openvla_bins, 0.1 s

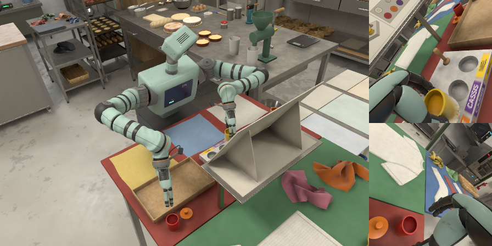R -56 267 1021, 7 78 62, 11 61 -78, 66, tips 13 1 105, 18 79 105, 4 79 105. L 222 46 1342, 8 77 63, -21 -61 77, 43, tips 12 -8 104, 20 -64 106, 5 -64 105. Base. Camera 1828, -7 -78 -62

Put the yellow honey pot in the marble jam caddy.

128 128 128 128 128 128 208 128 128 128 128 128 128 128 128 128 116 136 122 129 130 130 89 128 128 128 128 128 128 128 128 128 128 128 128
